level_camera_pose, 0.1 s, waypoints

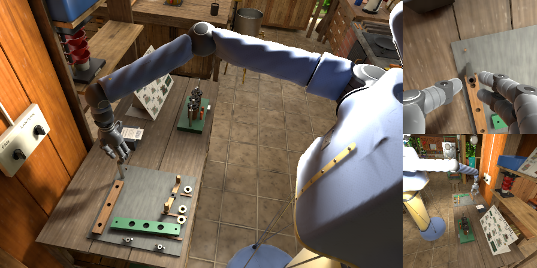R -315 946 724, 5 100 -3, 91 -6 -41, 24, tips 0 -24 176, 15 22 178, -15 23 178. Base. Camera 1116, 5 73 69, 100 -7 0
R421737431505600497591494459024t500500500i500500500m500500500 B500500500

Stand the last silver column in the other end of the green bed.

R421739431505600497591495459024
